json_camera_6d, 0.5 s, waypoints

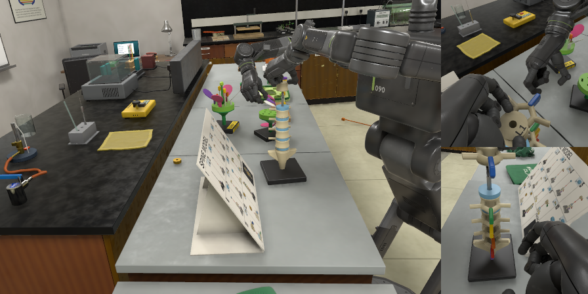R 171 -173 1370, 53 83 18, -34 40 -85, 31, tips 16 15 107, 16 79 108, 6 44 74, -10 40 66, -22 39 59. L 206 -209 1191, 27 59 76, 90 12 -42, 20, tips 17 -22 107, 17 -70 108, 6 -45 62, -10 -43 56, -22 -42 51. Base. Camera 638, -7 -91 -40
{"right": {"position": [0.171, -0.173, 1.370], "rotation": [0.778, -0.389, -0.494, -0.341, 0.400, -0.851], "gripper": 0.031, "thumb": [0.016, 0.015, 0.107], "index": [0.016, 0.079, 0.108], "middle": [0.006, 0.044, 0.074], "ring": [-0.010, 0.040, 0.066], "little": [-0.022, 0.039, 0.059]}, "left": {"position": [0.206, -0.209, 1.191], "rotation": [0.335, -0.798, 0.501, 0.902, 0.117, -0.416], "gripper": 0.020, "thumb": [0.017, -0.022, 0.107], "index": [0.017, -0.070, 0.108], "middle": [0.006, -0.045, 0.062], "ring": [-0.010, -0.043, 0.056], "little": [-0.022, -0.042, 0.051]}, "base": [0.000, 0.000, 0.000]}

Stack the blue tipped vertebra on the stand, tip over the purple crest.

{"right": {"position": [0.170, -0.172, 1.369], "rotation": [0.777, -0.389, -0.494, -0.341, 0.400, -0.851], "gripper": 0.032, "thumb": [0.016, 0.015, 0.108], "index": [0.016, 0.079, 0.108], "middle": [0.007, 0.044, 0.073], "ring": [-0.010, 0.040, 0.066], "little": [-0.021, 0.039, 0.059]}, "left": {"position": [0.208, -0.190, 1.199], "rotation": [0.334, -0.799, 0.500, 0.902, 0.116, -0.417], "gripper": 0.005, "thumb": [0.017, -0.030, 0.104], "index": [0.018, -0.060, 0.105], "middle": [0.006, -0.045, 0.062], "ring": [-0.010, -0.043, 0.056], "little": [-0.021, -0.041, 0.051]}, "base": [0.000, 0.000, 0.000]}
